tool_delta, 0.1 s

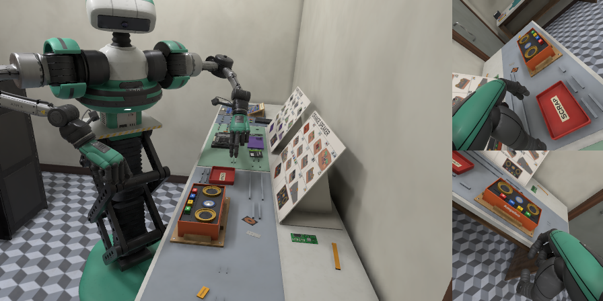R -290 418 743, 0 100 0, 99 0 -15, 10, tips 18 29 107, 18 64 108, 6 44 74, -10 41 66, -21 39 60. L 54 435 1103, 0 100 -5, 4 5 100, 87, tips 15 4 125, 23 -98 126, 6 -98 125, -10 -40 66, -22 -39 60. Base. Camera 1347, 2 37 93, 100 -5 0

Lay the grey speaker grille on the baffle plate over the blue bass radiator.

R500500500500500500501t500501500i500499500m500500500r500500500l500500500 L472541497495501530501t500499500i500499500m500500500r500500500l500500500 B500500500
